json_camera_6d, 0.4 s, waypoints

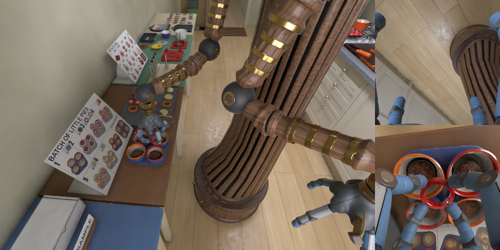R -175 63 987, 1 69 72, -83 41 -38, 53, tips 0 -36 179, 36 0 178, 0 36 179, -37 0 178. L 440 288 573, 1 70 72, -100 8 -6, 195, tips 0 110 179, 110 0 179, 0 -110 179, -110 0 179. Base. Camera 841, -1 -70 -72
{"right": {"position": [-0.175, 0.063, 0.987], "rotation": [0.558, 0.595, -0.578, -0.830, 0.411, -0.377], "gripper": 0.053, "thumb": [0.000, -0.036, 0.179], "index": [0.036, 0.000, 0.178], "middle": [0.000, 0.036, 0.179], "ring": [-0.037, 0.000, 0.178]}, "left": {"position": [0.440, 0.288, 0.573], "rotation": [0.095, 0.714, -0.694, -0.995, 0.077, -0.057], "gripper": 0.195, "thumb": [0.000, 0.110, 0.179], "index": [0.110, 0.000, 0.179], "middle": [0.000, -0.110, 0.179], "ring": [-0.110, 0.000, 0.179]}, "base": [0.000, 0.000, 0.000]}

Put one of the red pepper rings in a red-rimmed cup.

{"right": {"position": [-0.170, 0.111, 0.941], "rotation": [0.543, 0.596, -0.592, -0.840, 0.401, -0.367], "gripper": 0.039, "thumb": [0.000, -0.032, 0.177], "index": [0.029, 0.000, 0.176], "middle": [0.000, 0.030, 0.176], "ring": [-0.031, 0.000, 0.176]}, "left": {"position": [0.440, 0.287, 0.573], "rotation": [0.082, 0.715, -0.695, -0.997, 0.064, -0.052], "gripper": 0.195, "thumb": [0.000, 0.110, 0.179], "index": [0.110, 0.000, 0.179], "middle": [0.000, -0.110, 0.179], "ring": [-0.110, 0.000, 0.179]}, "base": [0.000, 0.001, 0.000]}
